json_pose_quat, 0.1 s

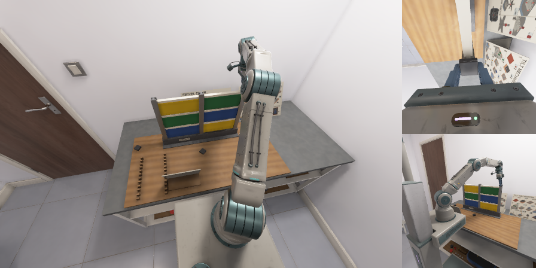R 670 -270 429, 1 -21 -98, 100 1 1, 37. Base. Head -11 49. Camera -3 136 855, 64 -13 -76, -20 -98 0
{"arm": {"position": [0.670, -0.270, 0.429], "rotation": [0.080, 0.701, 0.705, -0.072], "gripper": 0.037}, "base": [0.000, 0.000, 0.000], "head": [-0.199, 0.859]}

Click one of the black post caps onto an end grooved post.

{"arm": {"position": [0.672, -0.270, 0.429], "rotation": [0.074, 0.700, 0.706, -0.073], "gripper": 0.027}, "head": [-0.197, 0.859]}
